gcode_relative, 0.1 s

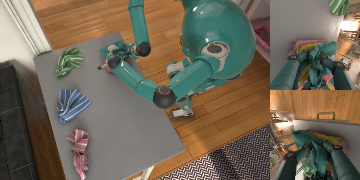R 486 -14 767, 33 -57 -75, -25 71 -65, 0, tips 0 -10 146, 12 6 147, -12 7 148. L 580 36 765, 12 -64 -76, 27 -72 64, 0, tips 0 11 146, 12 -6 148, -12 -6 147. Base. Camera 548 790 1740, -8 -49 -87, -99 12 2

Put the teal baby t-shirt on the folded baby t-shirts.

T1 G91 G1 X-0.2 Y1.7 Z0.0
T2 G91 G1 X-0.3 Y2.2 Z0.1
